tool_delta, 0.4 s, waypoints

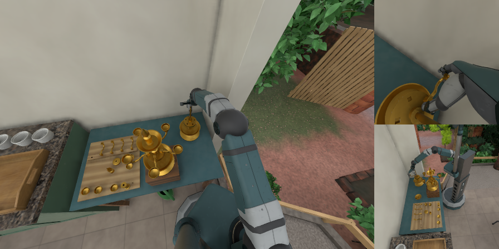R 19 705 583, -4 97 -22, -12 22 97, 96, tips 16 4 124, 22 115 120, 4 121 122. Base. Head 40 56. Camera 895, 0 83 56, 100 0 0

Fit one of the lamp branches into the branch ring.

R492508489500500501499t498499500i500503498m500501500
